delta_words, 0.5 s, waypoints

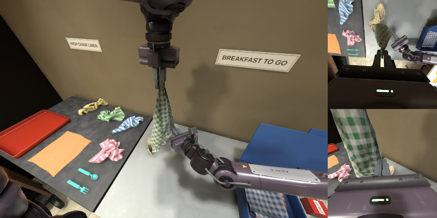R 48 436 359, -41 24 88, 91 0 42, 2. L -14 185 346, 0 100 0, 94 0 -35, 8. Base. Head 12 40. Camera 688, 0 65 76, 100 0 0

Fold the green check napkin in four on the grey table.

R right 34 up 9 near 16 tipnear 7 ccw 8 tipright 5 close 2 L right 4 down 10 near 5 cw 12 close 4 B500500500 E500501
